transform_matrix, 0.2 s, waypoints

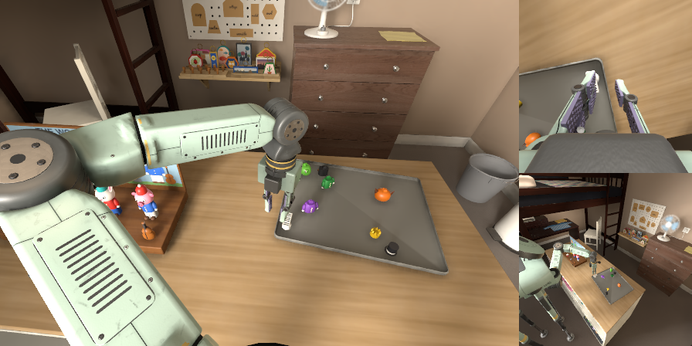R 646 -2 870, 0 0 -100, 36 93 0, 32. Base. Head 5 42. Camera 239 7 1352, 74 6 -67, 9 -100 0
matrix: -0.933 0.360 -0.003 0.646 0.360 0.933 0.004 -0.002 0.004 0.003 -1.000 0.870; gripper: 0.032
base: 0.000 0.000 0.000
head: 0.086 0.733

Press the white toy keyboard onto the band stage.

matrix: -0.972 0.235 -0.002 0.647 0.235 0.972 -0.005 -0.027 0.001 -0.005 -1.000 0.862
head: 0.087 0.733
